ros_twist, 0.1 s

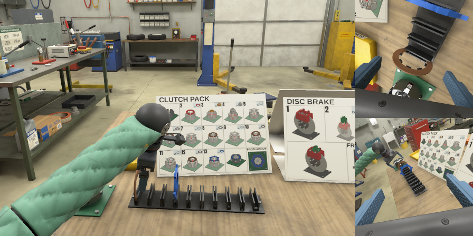R 702 -169 1122, 39 89 -22, 90 -42 -14, 110. L 795 476 925, 40 18 -90, -92 4 -40, 110. Base. Camera 61 390 1359, 94 -2 -35, -2 -100 -1

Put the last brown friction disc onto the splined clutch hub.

right_twist: {linear: {x: 0.000, y: 0.000, z: 0.000}, angular: {x: 0.00, y: 0.00, z: 0.00}}
right_gripper: {position: 0.110}
left_twist: {linear: {x: 0.020, y: 0.010, z: -0.063}, angular: {x: 0.26, y: 0.11, z: -0.08}}
left_gripper: {position: 0.110}
cmd_vel: {linear: {x: 0.000, y: 0.000}, angular: {z: 0.00}}
